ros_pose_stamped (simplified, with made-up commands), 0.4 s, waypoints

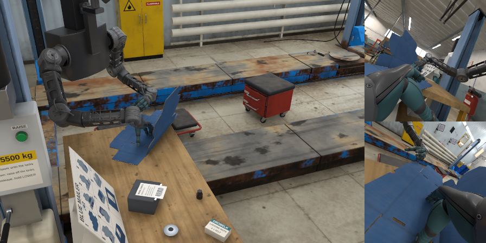R 541 -111 837, 6 0 -100, -22 97 -2, 96, tips 15 -12 123, 21 106 124, 4 107 125, -12 107 122. L 276 106 849, -22 -94 -26, -85 31 -43, 96, tips 15 12 123, 21 -103 125, 4 -106 126, -13 -107 121. Base. Camera 1614 -1296 1879, -49 71 -51, 82 57 1
right_pose: {position: {x: 0.5408, y: -0.1109, z: 0.8374}, orientation: {x: -0.113, y: 0.993, z: -0.005, w: 0.030}}
right_gripper: {position: 0.0960}
right_thumb: {thumb_x: 0.0148, thumb_y: -0.0122, thumb_z: 0.1229}
right_index: {index_x: 0.0210, index_y: 0.1058, index_z: 0.1242}
right_middle: {middle_x: 0.0041, middle_y: 0.1065, middle_z: 0.1250}
right_ring: {ring_x: -0.0125, ring_y: 0.1073, ring_z: 0.1216}
left_pose: {position: {x: 0.2765, y: 0.1057, z: 0.8489}, orientation: {x: 0.339, y: -0.717, z: 0.478, w: 0.377}}
left_gripper: {position: 0.0960}
left_thumb: {thumb_x: 0.0151, thumb_y: 0.0123, thumb_z: 0.1230}
left_index: {index_x: 0.0207, index_y: -0.1030, index_z: 0.1251}
left_middle: {middle_x: 0.0039, middle_y: -0.1059, middle_z: 0.1256}
left_ring: {ring_x: -0.0126, ring_y: -0.1066, ring_z: 0.1215}
base: {forward: 0.0000, left: 0.0000, turn_left: 0.000}

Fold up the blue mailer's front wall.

right_pose: {position: {x: 0.5444, y: -0.1234, z: 0.8231}, orientation: {x: -0.112, y: 0.993, z: -0.007, w: 0.031}}
right_gripper: {position: 0.0922}
right_thumb: {thumb_x: 0.0148, thumb_y: -0.0119, thumb_z: 0.1226}
right_index: {index_x: 0.0206, index_y: 0.1054, index_z: 0.1244}
right_middle: {middle_x: 0.0037, middle_y: 0.1062, middle_z: 0.1252}
left_pose: {position: {x: 0.2610, y: 0.0405, z: 0.8013}, orientation: {x: 0.339, y: -0.729, z: 0.523, w: 0.281}}
left_thumb: {thumb_x: 0.0150, thumb_y: 0.0120, thumb_z: 0.1231}
left_index: {index_x: 0.0208, index_y: -0.1059, index_z: 0.1239}
left_middle: {middle_x: 0.0042, middle_y: -0.1066, middle_z: 0.1251}
base: {forward: 0.0002, left: -0.0001, turn_left: 0.000}
